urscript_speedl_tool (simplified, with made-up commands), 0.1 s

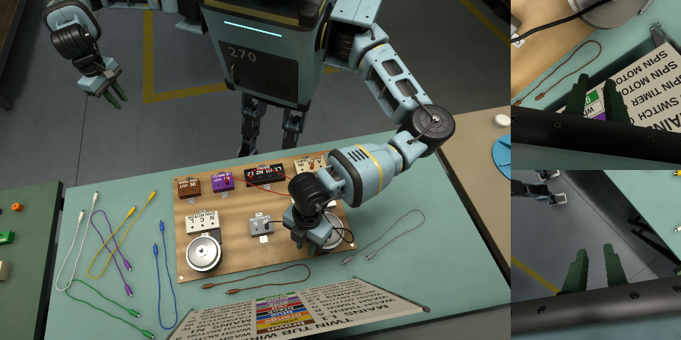R -449 677 620, 14 99 -6, -39 0 -92, 23. L 94 775 189, 4 95 -31, 76 -24 -60, 23. Base. Camera 916, -4 88 48, 100 5 0

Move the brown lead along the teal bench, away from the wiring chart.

right: speedl(in_tool([0.000, 0.000, 0.000, 0.00, 0.00, 0.00]), a=5)
right: rq_move(203)
left: speedl(in_tool([0.000, 0.042, 0.112, 0.26, 0.30, -1.31]), a=5)
left: rq_move(202)
set_base([0.000, 0.000, 0.00])
